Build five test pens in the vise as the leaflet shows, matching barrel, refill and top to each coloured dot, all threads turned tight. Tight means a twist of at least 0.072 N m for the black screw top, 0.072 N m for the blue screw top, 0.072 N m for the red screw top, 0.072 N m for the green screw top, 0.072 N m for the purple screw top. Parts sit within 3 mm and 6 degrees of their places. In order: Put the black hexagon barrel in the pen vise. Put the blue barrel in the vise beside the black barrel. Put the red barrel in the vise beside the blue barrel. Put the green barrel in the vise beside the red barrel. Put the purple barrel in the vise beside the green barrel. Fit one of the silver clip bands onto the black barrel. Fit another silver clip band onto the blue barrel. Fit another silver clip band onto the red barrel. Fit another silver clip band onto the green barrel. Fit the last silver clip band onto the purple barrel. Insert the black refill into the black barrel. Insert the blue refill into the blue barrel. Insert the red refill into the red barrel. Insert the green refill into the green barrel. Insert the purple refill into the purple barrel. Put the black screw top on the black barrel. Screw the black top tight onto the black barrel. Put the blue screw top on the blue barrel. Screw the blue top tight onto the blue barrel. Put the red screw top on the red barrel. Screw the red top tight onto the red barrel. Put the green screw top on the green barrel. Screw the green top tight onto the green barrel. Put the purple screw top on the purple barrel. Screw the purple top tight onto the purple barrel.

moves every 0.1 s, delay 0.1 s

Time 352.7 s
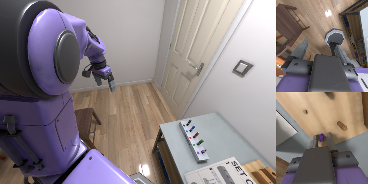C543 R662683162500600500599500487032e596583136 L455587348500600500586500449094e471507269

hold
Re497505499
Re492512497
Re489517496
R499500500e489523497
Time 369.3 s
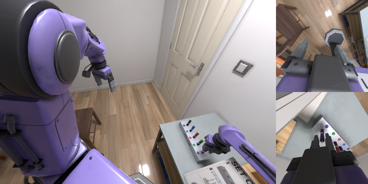C543 R607662289500600500404500529024e624603207 L455587348500600500586500449094e471507269

R499500500500449500500
R499500500500467500500
hold
hold
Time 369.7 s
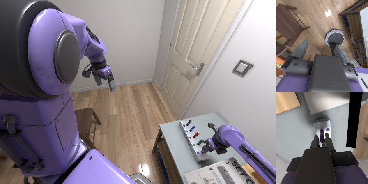C543 R606662289500600500401500483024e623603207 L455587348500600500586500449094e471507269

hold
hold
R500500500500501500494
hold
R500500500500500500494
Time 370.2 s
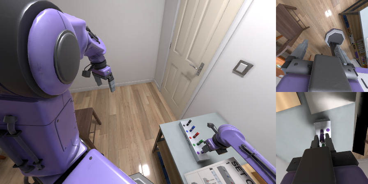C543 R606662289500600500401500483018e623603207 L455587348500600500586500449094e471507269

hold
R500500500500500500495
hold
R500500500500511500500
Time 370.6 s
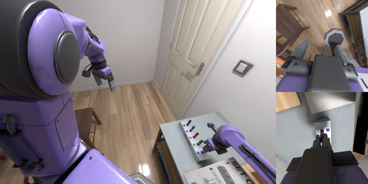C543 R606662289500600500401500483014e623603207 L455587348500600500586500449094e471507269

R500500500500530500500e500499499
R500500500500548500500
R500500500500559500500e501498499
R500500500500562500500
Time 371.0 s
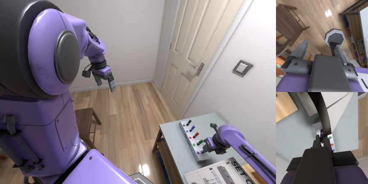C543 R606663289500600500402500518014e624603207 L455587348500600500586500449094e471507269

R500500500500563500500e501498500
R500500500500562500500
R500500500500562500500e501497500
R500500499500562499500
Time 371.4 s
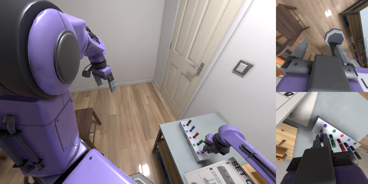C543 R606662289500600500438500579014e624601207 L455587348500600500586500449094e471507269

R500500499500563500500e501496501
R500500499499563500500
R500500500499563500500e501497501
R500500500499562500500
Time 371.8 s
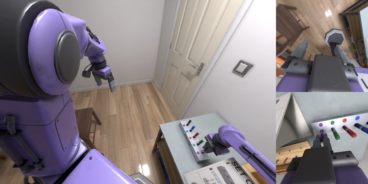C543 R606663289500600500506500600014e625600207 L455587348500600500586500449094e471507269

R500500499500562500500e501497501
R500500499500552500500
R500500499500533500500
hold
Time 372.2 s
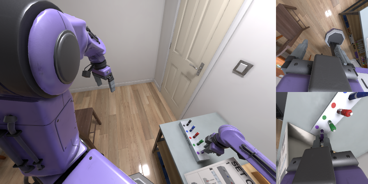C543 R606662289500600501567499575014e625599207 L455587348500600500586500449094e471507269

hold
hold
hold
R500500499499500500510
hold
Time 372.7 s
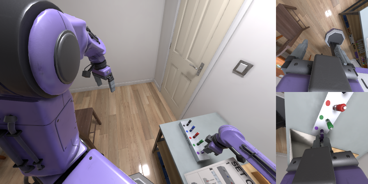C543 R606662289500600501572499570014e625598207 L455587348500600500586500449094e471507269

hold
R500499500
R500499501500489500500
R500499501500470500500e499504500
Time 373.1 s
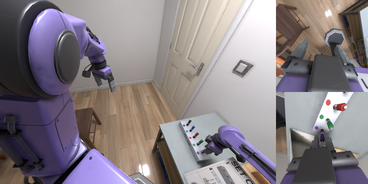C543 R606662289500600500570500571024e625598208 L455587348500600500586500449094e471507269

R500500500500451500500
R500500499500441500500e498507499
R500500499500438500500
R500500500500438500500e498506499
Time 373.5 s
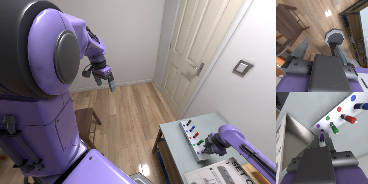C543 R606662289500600500518500598024e625600207 L455587348500600500586500449094e471507269

R500500500500437500500
R500500500500437500500e498505499
R500500500500437500500
R500500500500438500500e498506499
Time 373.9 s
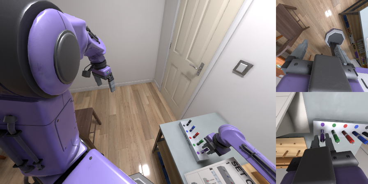C543 R606662289500600500448500585024e624601207 L455587348500600500586500449094e471507269

R500500500500438500500
R500500500500438500500e498506499
R499500500500437500500
R499500500500437500500e498506499
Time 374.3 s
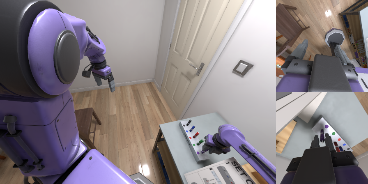C543 R606662289500600500404500530024e624603207 L455587348500600500586500449094e471507269

R500499501500448500500
R500500500500468500500
hold
hold
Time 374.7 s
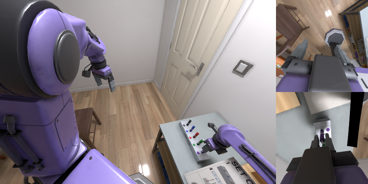C543 R606662289501600500401500484024e623603207 L455586348500600500586500449094e471507269

hold
hold
R500500500500500500494
hold
R500500500500500500494
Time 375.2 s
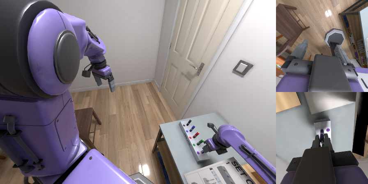C543 R606662289501600500401500483018e623603207 L455586348500600500586500449094e471507269

hold
R500500500500500500495
hold
R500500500500511500500
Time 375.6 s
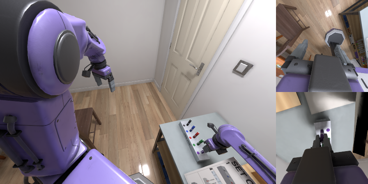C543 R606662289500600500401500483014e623603207 L455586348500600500586500449094e471507269

R500500500500530500500e500499500
R500500500500548500500
R500500500500559500500e501497500
R500500500500562500500
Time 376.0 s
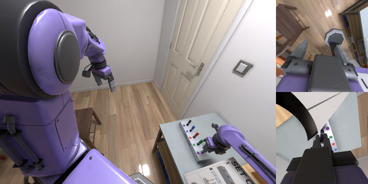C543 R606662289500600500404500527014e624603207 L455587348500600500586500449094e471507269

R500500500500563500500e501497500
R500500500500562500500
R500500500500562500500e501497500
R500500500500562499500
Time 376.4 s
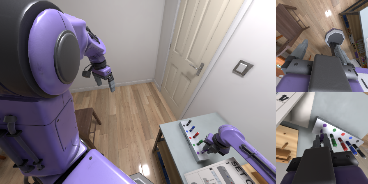C543 R606663289500600500446500584014e624601207 L455587348500600500586500449094e471507269

R500500500500563499500e501497501
R500500500500563500500
R500500499500563500500e501497500
R500500499500562500500
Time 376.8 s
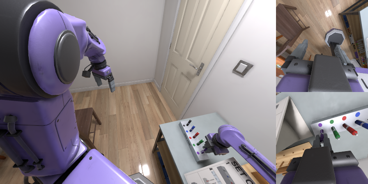C543 R606663289500600500515500599014e625600207 L455587348500600500586500449094e471507269

R500500499500562500500e501497501
R500500499499551500500
R500500499499533500500
hold
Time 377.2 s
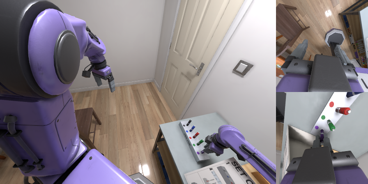C543 R606662289500600500569500572014e625599207 L455587348500600500586500449094e471507269

hold
hold
hold
R500500499500500500510
hold
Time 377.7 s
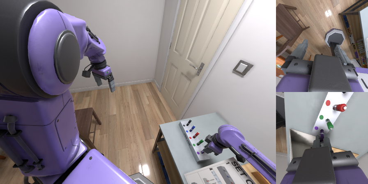C543 R606662289500600500572500570014e625598207 L455587348500600500586500449094e471507269

hold
hold
R500499501500489500500
R500499501500470500500e499503500
